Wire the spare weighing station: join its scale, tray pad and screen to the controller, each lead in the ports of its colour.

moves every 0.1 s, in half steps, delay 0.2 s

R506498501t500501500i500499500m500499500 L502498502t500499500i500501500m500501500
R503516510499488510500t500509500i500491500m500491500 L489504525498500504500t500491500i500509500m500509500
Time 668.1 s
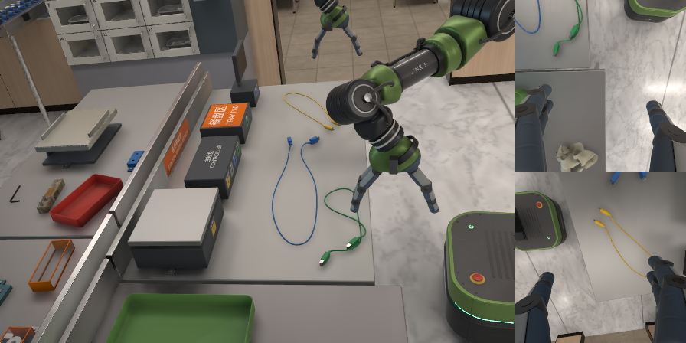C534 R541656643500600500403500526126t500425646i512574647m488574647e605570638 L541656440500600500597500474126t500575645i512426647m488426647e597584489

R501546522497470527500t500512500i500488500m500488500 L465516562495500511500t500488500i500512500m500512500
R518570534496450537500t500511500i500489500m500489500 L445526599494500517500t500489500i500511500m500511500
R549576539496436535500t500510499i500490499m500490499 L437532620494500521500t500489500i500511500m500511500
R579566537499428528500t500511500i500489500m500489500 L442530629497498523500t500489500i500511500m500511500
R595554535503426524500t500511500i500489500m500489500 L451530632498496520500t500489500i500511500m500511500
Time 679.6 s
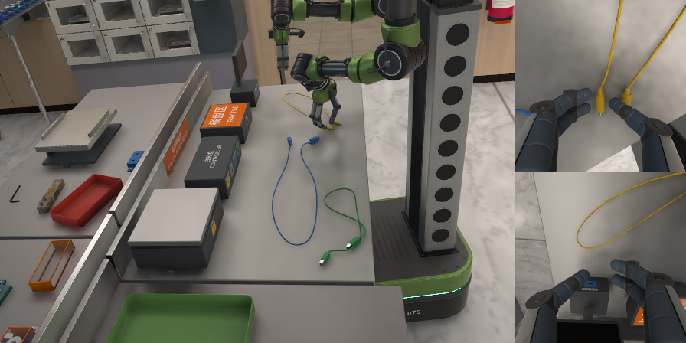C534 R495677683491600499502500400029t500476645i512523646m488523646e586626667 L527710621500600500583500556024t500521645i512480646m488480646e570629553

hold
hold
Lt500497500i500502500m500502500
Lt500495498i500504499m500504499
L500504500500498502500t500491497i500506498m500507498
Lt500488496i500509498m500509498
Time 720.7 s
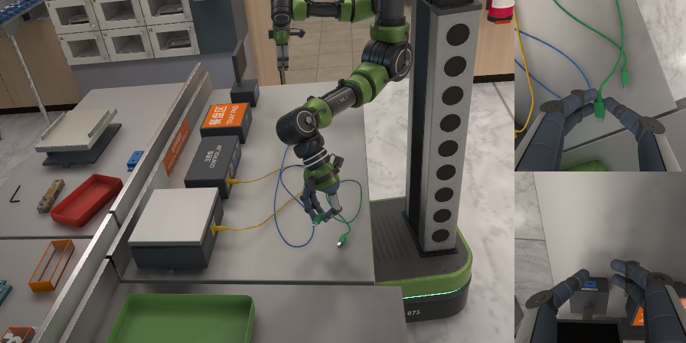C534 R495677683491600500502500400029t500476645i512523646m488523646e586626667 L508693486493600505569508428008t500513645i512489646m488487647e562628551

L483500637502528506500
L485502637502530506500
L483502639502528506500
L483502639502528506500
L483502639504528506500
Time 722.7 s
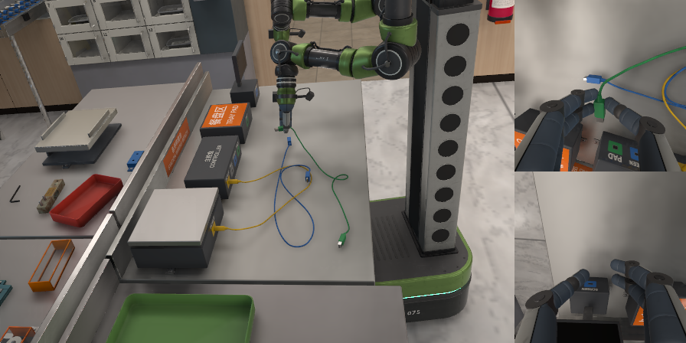C534 R495677683491600499502500400029t500476645i512523646m488523646e586626667 L492694600489598519494518402008t500513645i512489646m488487647e569629555

L447528620506528504500
L430542603506522502500
L421550583504516502500
L439538554
L468520526
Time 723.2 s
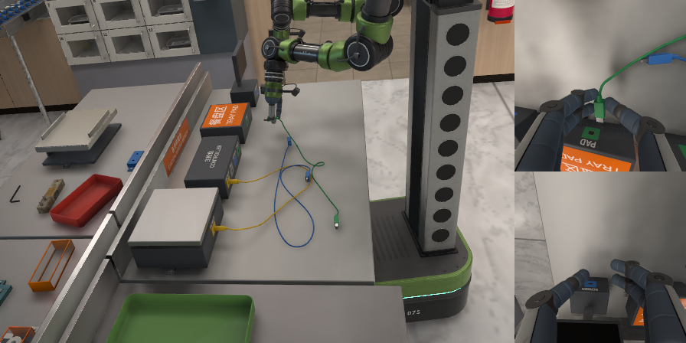C534 R495677683491600499502500400029t500476645i512523646m488523646e586626667 L481700626492597523475521405008t500513645i512489646m488487647e554627569

hold
hold
hold
hold
L500500498
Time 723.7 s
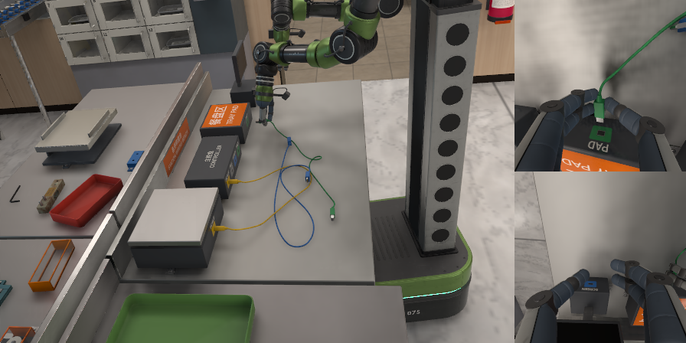C534 R495677683491600499502500400029t500476645i512523646m488523646e586626667 L475704631492597524473521406008t500513645i512489646m488487647e545624577

L496500498
L482498503496500500500
L468494506494498500500
L462494508494498500500
L468496506
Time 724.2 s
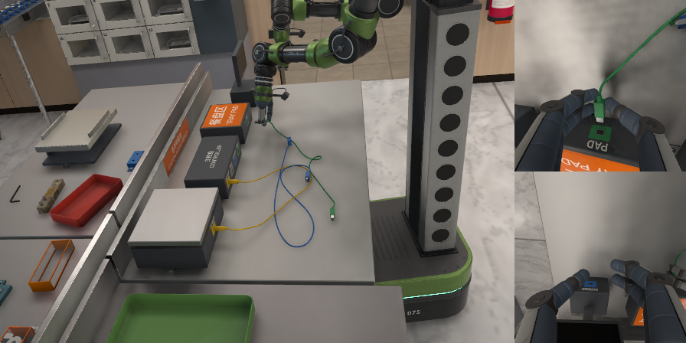C534 R495677683491600499502500400029t500476645i512523646m488523646e586626667 L474704631492597524473520406008t500513645i512489646m488487647e545623577

L476498504
L482498501
hold
hold
hold
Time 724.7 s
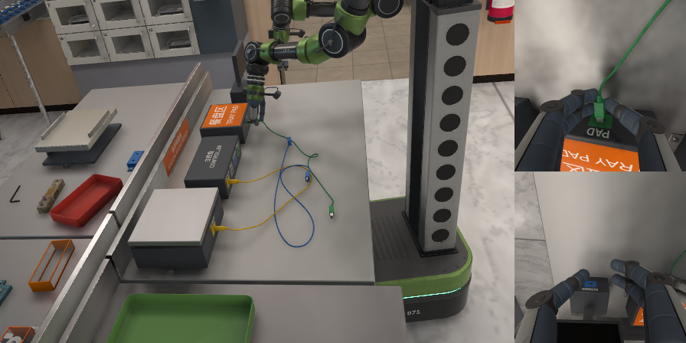C534 R495677683492600499502500400029t500476645i512523646m488523646e586626667 L467704632492597521473519405008t500513645i512489646m488487647e539620582

hold
hold
L500498498
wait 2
L494498498
L486498499
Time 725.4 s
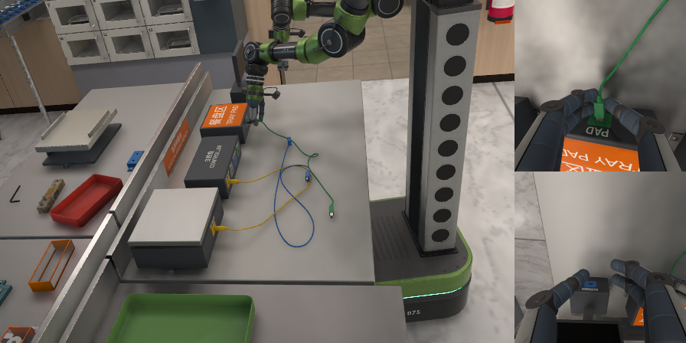C534 R495677683491600499502500400029t500476645i512523646m488523646e586626667 L467704632492597521473518405008t500513645i512489646m488487647e538620582

L480498501
L478498501
L480498501500500502500
L484496501
hold
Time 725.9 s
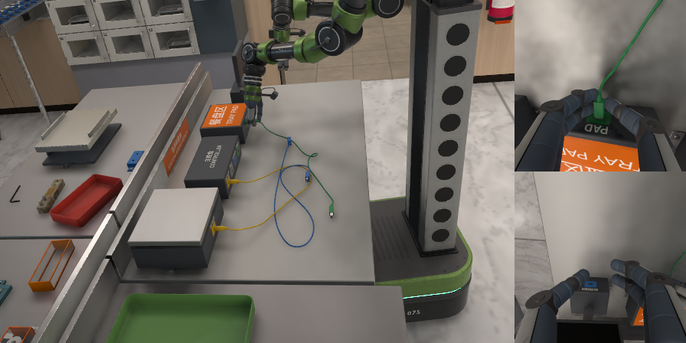C534 R495677683491600499502500400029t500476645i512523646m488523646e586626667 L465704632492597521473518405008t500513645i512489646m488487647e536619583

hold
L498494500
L506496498
L506496498
hold
hold
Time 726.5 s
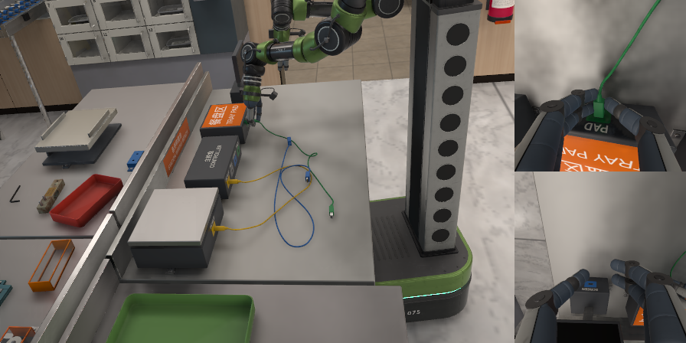C534 R495677683491600499502500400029t500476645i512523646m488523646e586626667 L465704632492597521473518405008t500513645i512489646m488486647e536619583

hold
Lt500486494
L500496498t500491496i500506497m500508497
Lt500501499i500497499m500500499
L504490496t500507501i500491501m500494500
L515462481t500508501i500491501m500494500
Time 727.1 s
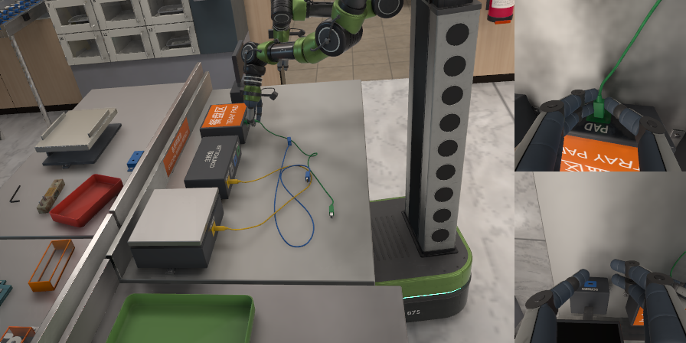C534 R495677683491600499502500400029t500476645i512523646m488523646e586626667 L465704632491597521473518405008t500513645i512489646m488486647e536619583

L527438458498496500500t500503501i500497501m500499500
L539442421494490500500
L545464391492484499500t500498500m500503500
L548486371490478499500t500498500
L547498363488476497500i500501500
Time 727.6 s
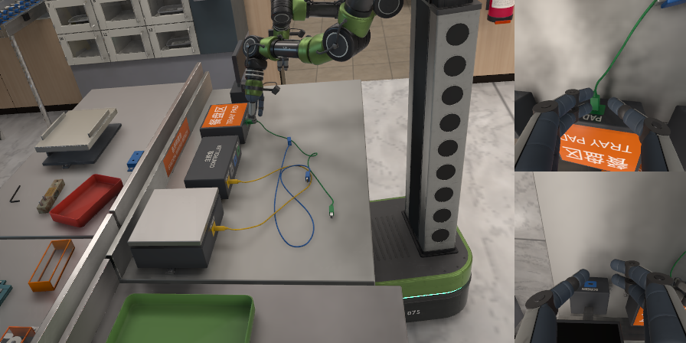C534 R495677683492600499502499400029t500476645i512523646m488523646e586626667 L468696627490597520475517405019t500519646i512482647m488482647e542623577

L545500361488476497500
L545502363488476497500
L545500363488476497500
L545500363488476497500
L545500363488476497500
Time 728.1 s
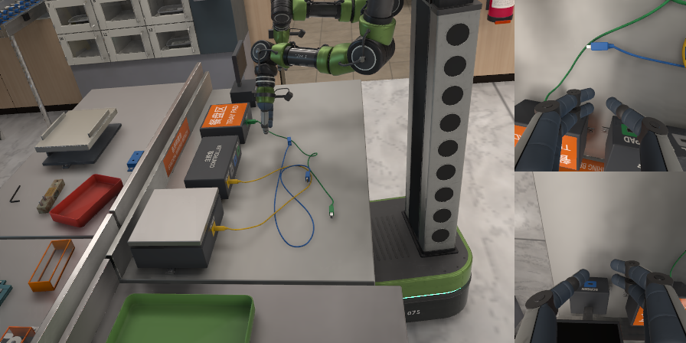C534 R495677683491600499502500400029t500476645i512523646m488523646e586626667 L477695599490599511491510401016t500517646i512484647m488484647e556628563

L546502365488476497500
L544502365488476497500
L544502365488476495500
L543500363488476495500
L545500363488476495500
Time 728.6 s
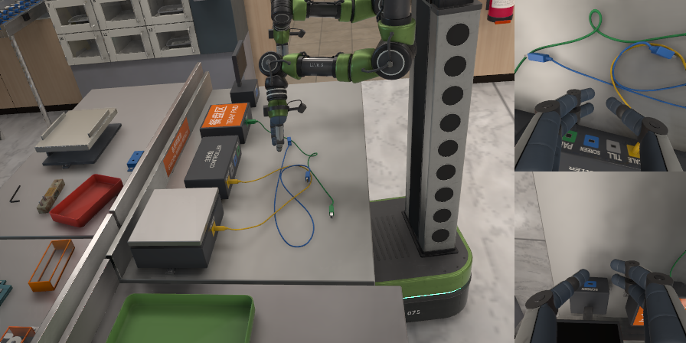C534 R495677683491600499502500400029t500476645i512523646m488523646e586626667 L486695571491600502508503400016t500517646i512484647m488484647e569629555

L545500363488476495500
L544502365488476495500
L543502363488476493500
L543502363488476493500
L543502363488476493500
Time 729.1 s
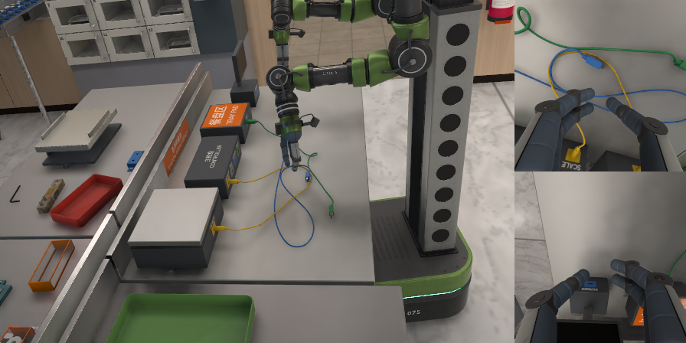C534 R495677683491600499502500400029t500476645i512523646m488523646e586626667 L495696542496600493525495403016t500517646i512484647m488484647e578628555

L543500363488476493500
L543500363490476493500
L543500363489476491500
L543502363489476491500
L541500361489476491500
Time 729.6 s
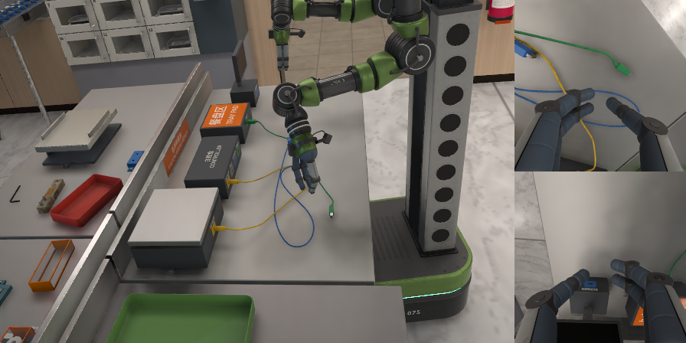C534 R495677683491600499502500400029t500476645i512523646m488523646e586626667 L504696514503599486541486410016t500517646i512484647m488484647e578628559

L543502361489476491500
L540500367491478491500
L528500406494484492500
L515498449
hold
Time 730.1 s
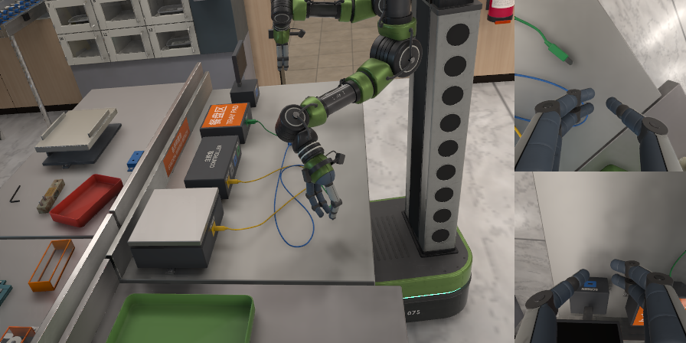C534 R495677683491600499502500400029t500476645i512523646m488523646e586626667 L513697486512598482554478419016t500517646i512484647m488484647e568629556

hold
L500498500498500500500
hold
R507502478502492500500t500505500i500495500m500495500 L485496487500500504500t500507500i500493500m500493500
R516508439504478500500 L456488463504500508500
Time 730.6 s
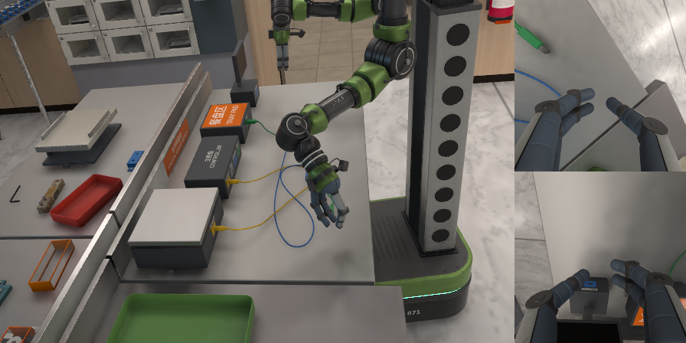C534 R495677683491600499502500400029t500476645i512523646m488523646e586626667 L515696479515597481557476421016t500517646i512484647m488484647e565629554

R526514402506462500500t500505500i500495500m500495500 L428480440507500512500
R533516382506454500500i500499500m500499500 L411476425509500515500
R534518374506452500500t500508497i500494498m500494498 L407474422509500515500
R534518372506452500500t500503499i500498499m500498499 L407474422511502515500
R534518372506452500500t500507497i500494498m500494498 L407472424511502515500
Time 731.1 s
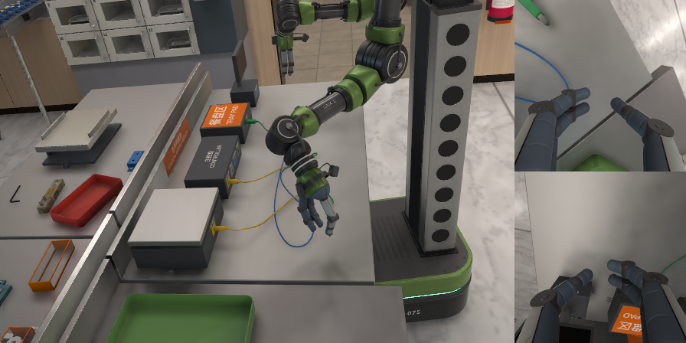C534 R498678670492600501519503402019t500481645i512518647m488518647e590625672 L505694472509598483558481421029t500524646i512478647m488478647e556628547

R536518373504452500500t500498501i500501501m500501501 L407472424509502515500
R536518373504452500500t500503500i500498500m500498500 L407472424509500517500
R536518373504452500500t500495502i500503501m500503501 L407474424509500517500
R534520372504450502500t500497502i500501501m500501501 L424478437507500514500
R534518372504450502500 L453484461
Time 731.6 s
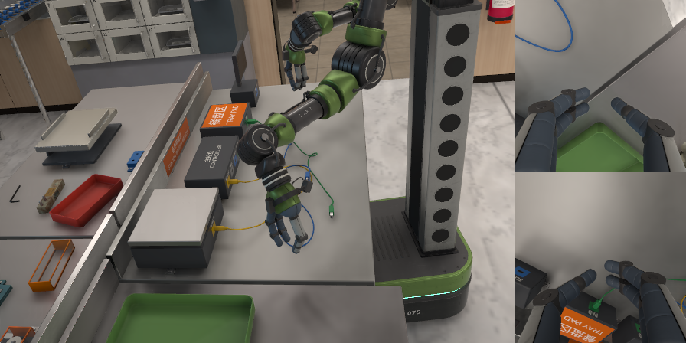C534 R504682644491600504550508414011t500486644i512515646m488515646e584625683 L485689456499600491559493419029t500524646i512477647m488477647e539621531

R534518372504450502500 L481490485502500504500
R536518371504452502500
R536518373504452504500 L502496502
R536518373504452504500
R534518374504452504500
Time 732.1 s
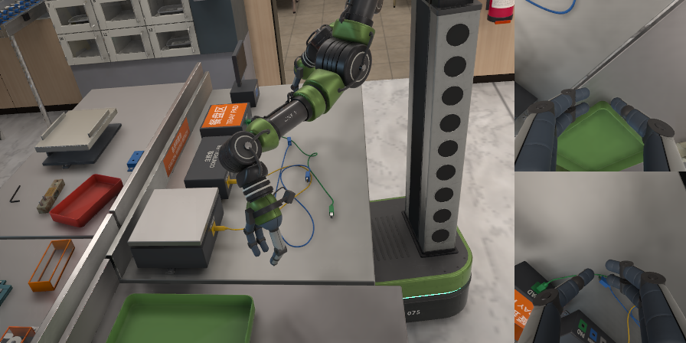C534 R511686617488599505577512437016t500483646i512516647m488516647e572627680 L475687447493600495559500419029t500524646i512477647m488477647e531614522

R534518372502452504500
R534518374502452504500
R534516374502452504500
R534516376502452506500
R536516375502450506500
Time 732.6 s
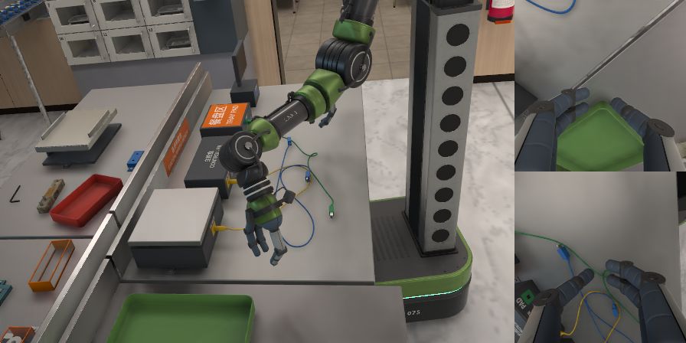C534 R518690591483599503593517467016t500483646i512516647m488516647e565629666 L475687447493600495559500419029t500524646i512477647m488477647e531614522

R536518375500450506500
R534518376500452506500
R534518376500452506500
R534516376500452506500
R529512396500460506500
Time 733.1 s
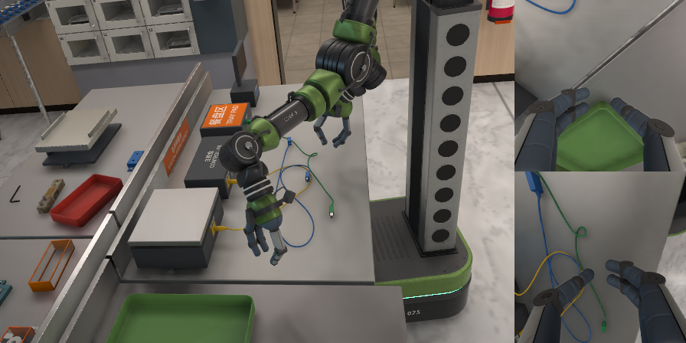C534 R525694564479598499598521501016t500483646i512516647m488516647e563627649 L475687447493600494559500419029t500524646i512477647m488477647e531614522

R520506437498474502500
R508502473
hold
hold
hold
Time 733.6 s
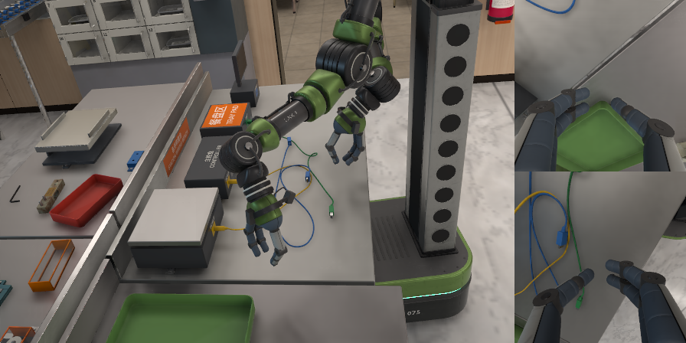C534 R529697545477597494594524525016t500483646i512516647m488516647e563624636 L475687447493600495559500419029t500524646i512477647m488477647e531615522

hold
hold
hold
R502498504
L502496504
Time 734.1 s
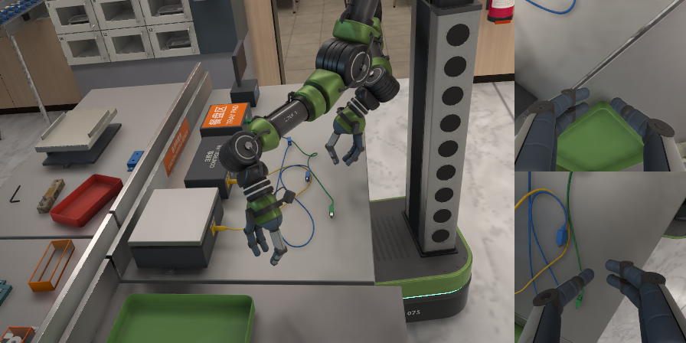C534 R529697545477597494594524525016t500483646i512516647m488516647e563624637 L475687447493600495559500419029t500524646i512477647m488477647e531615522

hold
hold
L502498502
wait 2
B500506497
B499517492
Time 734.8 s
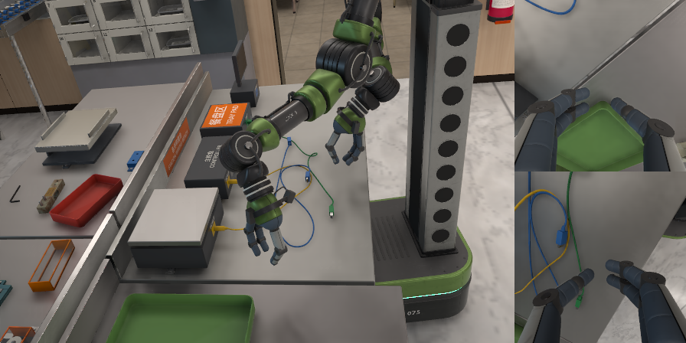C534 R529697545477597494594524525016t500483646i512516647m488516647e563624637 L475687447493600495559500419029t500524646i512477647m488477647e531615522

B498529485
B497539480
B497548477
B497553475
B497555473
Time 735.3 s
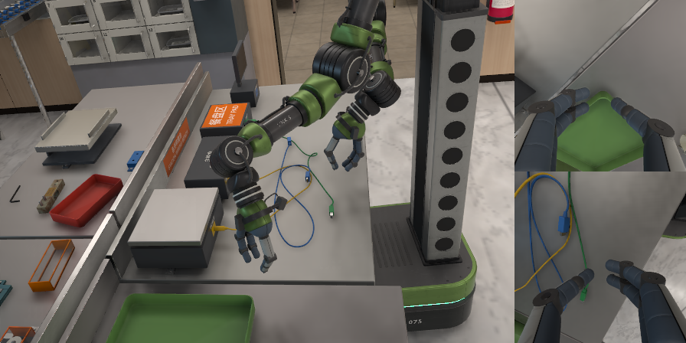C534 R527696536477597494595524521016t500483646i512516647m488516647e565624627 L469686440492600495555500417029t500524646i512477647m488477647e529615514

B497553473
B497550475
B498543478
B498534483
B498522489
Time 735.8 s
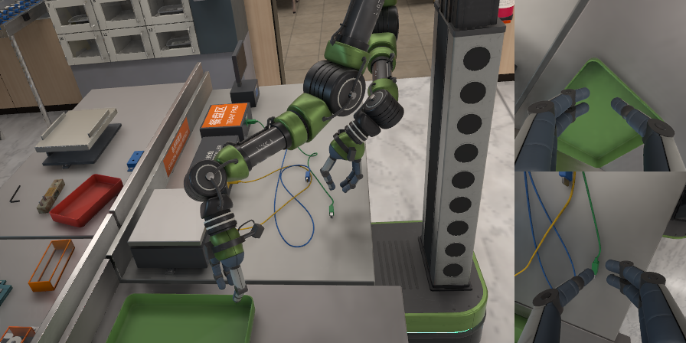C534 R522697513476597497596524512016t500483646i512516647m488516647e568624602 L455687424492600496547500412029t500524646i512477647m488477647e521615492

R503498505 B499511495
hold
hold
hold
hold
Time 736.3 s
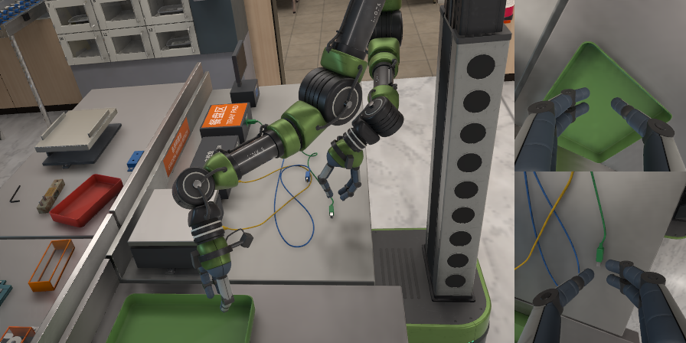C534 R520697507476597497597524509016t500483646i512516647m488516647e569624592 L450687420492600496545500411029t500524646i512477647m488477647e518615485

hold
hold
hold
hold
hold
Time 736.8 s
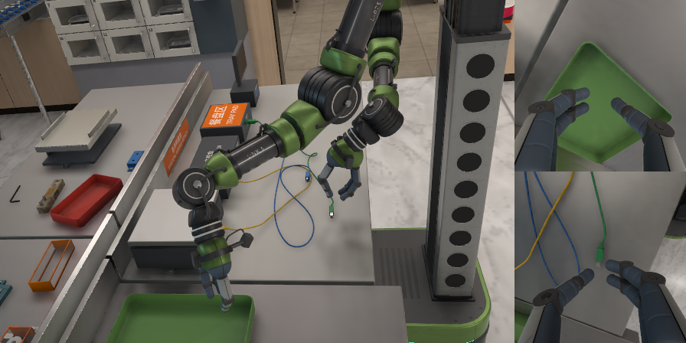C534 R520697507476597498597524509016t500483646i512516647m488516647e569624592 L450687419492600496545500411029t500524646i512477647m488477647e518615484

hold
hold
hold
R499534513500502500500
R495564524500504502500
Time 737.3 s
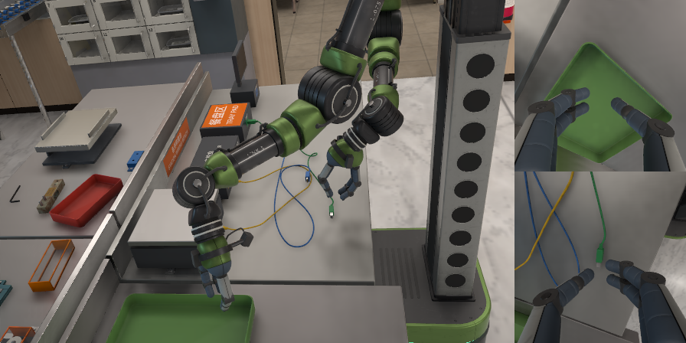C534 R520697507476597497597524509016t500483646i512516647m488516647e569624592 L450687420492600496545500411029t500524646i512477647m488477647e518615484

R496572526
R500554516
R501534506
R502522501
R498512500
